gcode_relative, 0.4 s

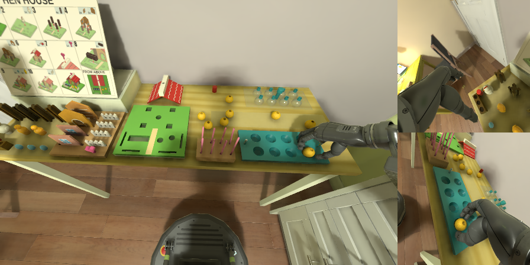R 388 -357 828, 0 0 -100, 72 70 0, 38, tips 15 20 124, 24 73 125, 7 74 125, -10 41 63, -21 39 57. L 417 722 958, 0 0 -100, -8 -100 0, 96, tips 15 12 123, 21 -106 124, 4 -106 125, -13 -107 122, -28 -104 102. Base. Camera 159 3 1244, 58 2 -82, 2 -100 0

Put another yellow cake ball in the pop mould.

T1 G91 G1 X5.8 Y-2.4 Z23.4 A0.0 B0.0 C-0.8 S38.5
T1 M100 (index) 0.0 1.1 0.0
T1 M100 (ring) 0.0 -0.1 2.3
T1 M100 (little) -0.7 0.5 1.5
